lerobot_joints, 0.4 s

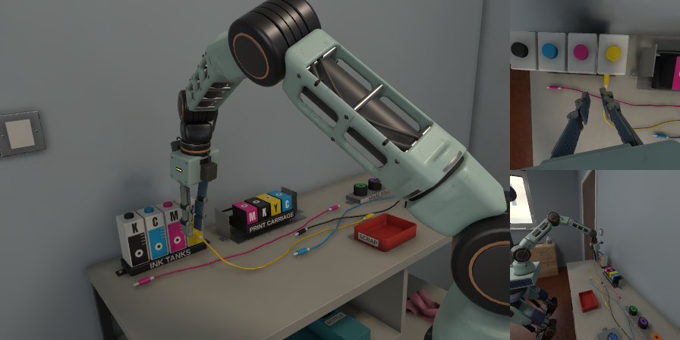R joints -28 45 -36 78 33 57 -32, 654 81 101, 17 6 -98, 32 -95 0, 25. Torso joints 336. Base. Camera -146 447 496, 79 -54 -30, -58 -81 -6
{"j1.pos": -28.3, "j2.pos": 45.0, "j3.pos": -35.9, "j4.pos": 78.4, "j5.pos": 33.2, "j6.pos": 56.6, "j7.pos": -32.3, "grip.pos": 18, "t1.pos": 336.1, "forward.pos": 0.0, "left.pos": 0.0, "turn_left.pos": 0.0}

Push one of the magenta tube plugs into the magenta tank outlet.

{"j1.pos": -25.1, "j2.pos": 45.8, "j3.pos": -27.8, "j4.pos": 74.1, "j5.pos": 30.3, "j6.pos": 59.1, "j7.pos": -51.6, "grip.pos": 18, "t1.pos": 336.0, "forward.pos": 0.2, "left.pos": 0.0, "turn_left.pos": 0.0}
